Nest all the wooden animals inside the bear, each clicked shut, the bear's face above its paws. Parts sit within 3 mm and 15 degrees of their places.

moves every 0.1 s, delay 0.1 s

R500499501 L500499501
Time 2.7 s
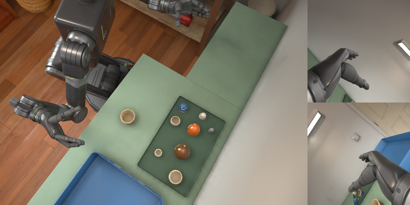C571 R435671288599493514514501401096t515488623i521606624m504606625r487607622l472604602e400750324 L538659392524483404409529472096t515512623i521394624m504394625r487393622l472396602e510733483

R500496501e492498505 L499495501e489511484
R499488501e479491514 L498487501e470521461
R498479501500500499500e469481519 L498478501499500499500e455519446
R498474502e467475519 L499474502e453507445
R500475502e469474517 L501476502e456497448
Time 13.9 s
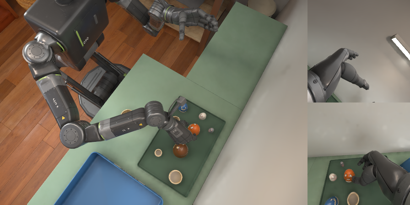C571 R542713292544585528553501415024t515519624i516573625m506544574r490540566l478539560e430689285 L540644366522483404408529474096t515512623i521394624m504394625r487393622l472396602e500729442

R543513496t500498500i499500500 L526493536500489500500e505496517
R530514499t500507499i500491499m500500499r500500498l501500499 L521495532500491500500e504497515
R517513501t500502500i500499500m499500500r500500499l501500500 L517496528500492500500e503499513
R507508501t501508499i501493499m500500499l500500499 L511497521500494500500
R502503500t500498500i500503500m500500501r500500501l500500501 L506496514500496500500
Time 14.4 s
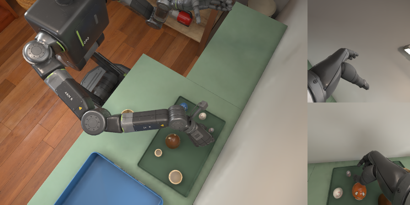C571 R560721291544585528553501415015t515525624i515567625m506544574r490540565l479539559e446689297 L554642384537483409413529459096t515512623i521394624m504394625r487393622l472396602e503728451

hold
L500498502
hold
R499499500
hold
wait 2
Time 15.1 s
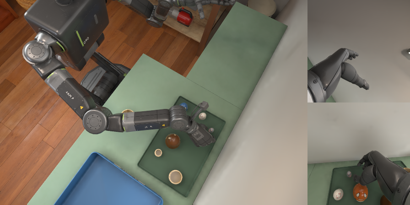C571 R561722291545585528553500415019t515523624i515570625m506544575r490540566l479539560e447689297 L556641387541483410415529456096t515512623i521394624m504394625r487393622l472396602e503727453

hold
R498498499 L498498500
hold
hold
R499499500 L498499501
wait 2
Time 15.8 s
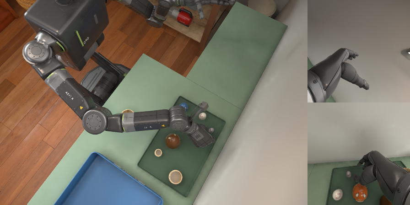C571 R561722290545585528553500415019t515523624i515570625m506544575r490540566l479539560e447689297 L555641387541483410415529456096t515512623i521394624m504394625r487393622l472396602e504727453

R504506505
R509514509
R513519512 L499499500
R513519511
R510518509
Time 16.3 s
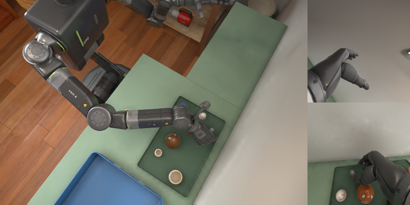C571 R565728294545585528553500415019t515523624i515570625m506544575r490540566l479539560e450691301 L555641387541483410415529456096t515512623i521394624m504394625r487393622l472396602e504727453

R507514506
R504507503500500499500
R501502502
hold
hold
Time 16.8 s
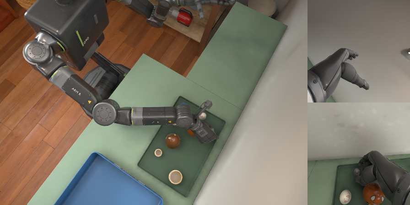C571 R568733296545585528553500415019t515523624i515570625m506544575r490540566l479539560e453693306 L555641387541483410415529456096t515512623i521394624m504394625r487393622l472396602e504727453

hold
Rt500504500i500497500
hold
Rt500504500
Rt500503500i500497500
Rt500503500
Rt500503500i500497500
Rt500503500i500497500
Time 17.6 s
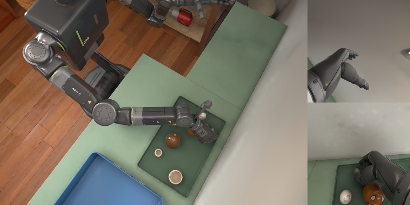C571 R568733296545585528553500415011t515529624i516566625m506544575r490540566l479539560e453693306 L555641387541483410415529456096t515512623i521394624m504394625r487393622l472396602e504727453

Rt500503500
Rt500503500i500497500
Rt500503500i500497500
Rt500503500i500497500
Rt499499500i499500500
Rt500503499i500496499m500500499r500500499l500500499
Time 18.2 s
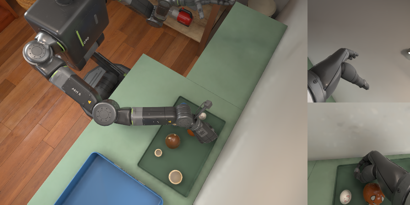C571 R568733296545585528553500415005t515533624i516562625m506544575r490540566l479539560e453693306 L555641387541483410415529456096t515512623i521394624m504394625r487393622l472396602e504727453

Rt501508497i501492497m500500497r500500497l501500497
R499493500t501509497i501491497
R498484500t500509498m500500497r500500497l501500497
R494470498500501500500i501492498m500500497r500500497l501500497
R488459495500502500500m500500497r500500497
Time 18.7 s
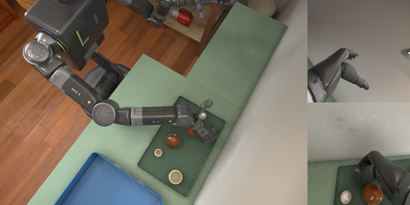C571 R567727295545585528552500415003t515534624i516561625m506544571r490540562l479539556e453691304 L555641387541483410415528456096t515512623i521394624m504394625r487393622l472396602e504727453

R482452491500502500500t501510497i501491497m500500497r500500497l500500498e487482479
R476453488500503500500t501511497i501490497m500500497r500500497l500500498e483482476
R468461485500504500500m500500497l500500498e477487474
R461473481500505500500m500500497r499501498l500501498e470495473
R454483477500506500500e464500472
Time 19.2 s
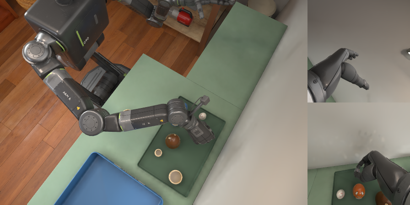C571 R556708290547585525547499412003t515535624i515561625m507544566r491540559l479539553e446685295 L555641387540483410415529456096t515512623i521394624m504394625r487393622l472396602e504727453

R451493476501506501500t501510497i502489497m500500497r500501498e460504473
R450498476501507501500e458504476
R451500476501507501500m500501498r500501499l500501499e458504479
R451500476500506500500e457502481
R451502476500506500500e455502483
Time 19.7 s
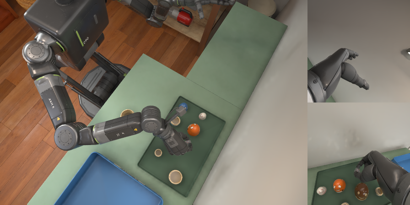C571 R530705276550585519536500407003t515535624i516561625m507545563r490541557l478541551e421686280 L555641387540483410415529456096t515512623i521394624m504394625r487393622l472396602e504727453

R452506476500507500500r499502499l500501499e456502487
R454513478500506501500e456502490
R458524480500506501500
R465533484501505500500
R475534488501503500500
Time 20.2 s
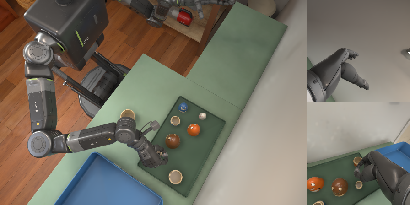C571 R508715265552585513525500403003t515535624i516561625m507545563r490543556l478542550e399688275 L555641387540483410415529456096t515512623i521394624m504394625r487393622l472396602e504727453

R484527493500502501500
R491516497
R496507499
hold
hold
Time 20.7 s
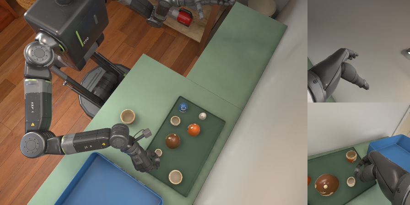C571 R503723262551585513523500403003t515535624i516561625m507545563r490543556l478542550e394690275 L555641387541483410415529456096t515512623i521394624m504394625r487393622l472396602e504727452

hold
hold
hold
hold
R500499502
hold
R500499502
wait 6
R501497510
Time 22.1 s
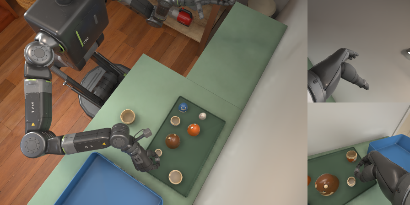C571 R504723262551585513523500403003t515535624i516561625m507545563r490543556l478542550e394690275 L555641387541483410415529456096t515512623i521394624m504394625r487393622l472396602e504727452

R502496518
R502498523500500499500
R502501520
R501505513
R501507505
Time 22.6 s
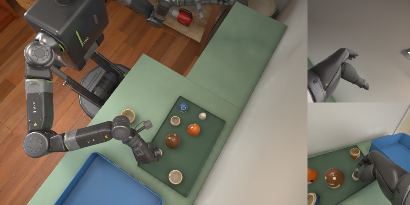C571 R505724271552585513523500403003t515535624i516561625m507545563r490543556l478542550e396692276 L555641387541483410415529456096t515512623i521394624m504394625r487393622l472396602e504727452

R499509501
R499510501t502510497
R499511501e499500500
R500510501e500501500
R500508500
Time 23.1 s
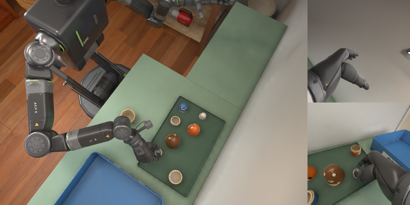C571 R505729271552585513523500403003t516535624i516561625m507545563r490543556l478542550e396693276 L555641387541483410415529456096t515512623i521394624m504394625r487393622l472396602e504727452

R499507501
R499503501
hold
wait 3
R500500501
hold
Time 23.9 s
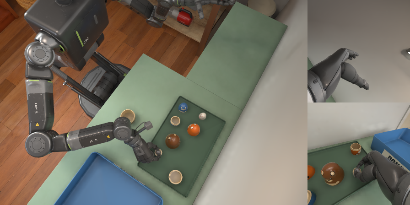C571 R505731271552585513523500403003t516535624i516561625m507545563r490543556l478542550e396694277 L555641387541483410415529456096t515512623i521394624m504394625r487393622l472396602e504727452

hold
R499501501t501508498i501492498
Rt500503499i500497499
Rt500499500i500501500
R500500501t500499500i500502500
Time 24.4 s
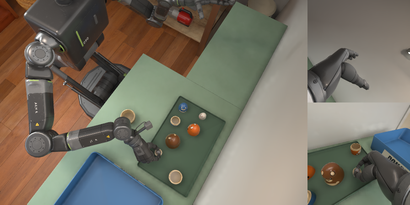C571 R505732271552584512523500403005t516533624i516561625m507545563r490543556l478542550e395694277 L555641387541483410415529456096t515512623i521394624m504394625r487393622l472396602e504727452

R500498501t500499500i500503500
R500495501t500498500
R500486501t500494500i499506500m500500502r500499501l500499501
R501476503t500488500i499511500m500499506r500499502l501497503
R508467509500501500500t499488500i499511500m500498507r500498506l500499504
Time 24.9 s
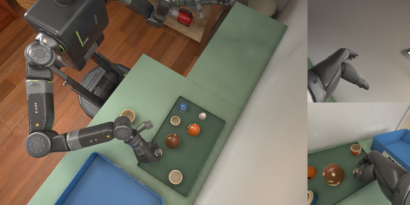C571 R505728271552585513523500403012t516529625i516566625m507545564r490542556l478541551e396694276 L555641387541483410415529456096t515512623i521394624m504394625r487393622l472396602e504727452

R517463517500502500500m500499507r500499504l501499503
R529471528500503500500t500496500m500500505l501500506e542496505
R537483536499504500500m500500504r501498503l501499504
R541492540499504500500r501498503l500500504
R542496540500504500500r500499503l500500502
